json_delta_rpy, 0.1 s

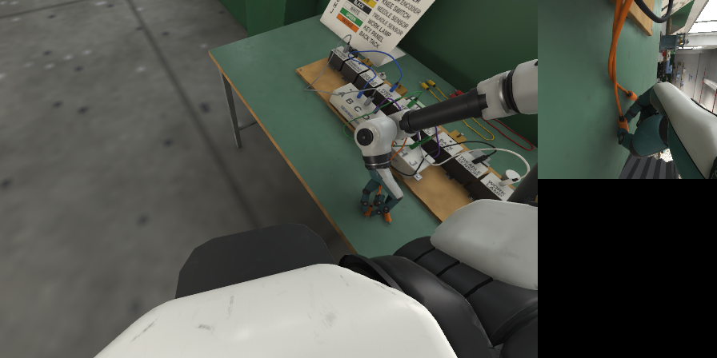R 190 -350 12, -53 45 -72, -64 -77 0, 1, tips 15 37 122, 16 61 124, 7 43 70, -10 40 62, -21 40 56. Base. Head -12 57. Camera 133 -19 524, 38 -11 -92, -21 -98 3

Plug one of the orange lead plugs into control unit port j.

{"arm": {"grip": 0.00, "thumb": {"thumb_x": -0.1, "thumb_y": 1.3, "thumb_z": -0.1}, "index": {"index_x": 0.3, "index_y": -1.3, "index_z": -0.4}, "middle": {"middle_x": 0.0, "middle_y": 0.0, "middle_z": -0.9}, "ring": {"ring_x": 0.0, "ring_y": 0.0, "ring_z": -1.3}}}
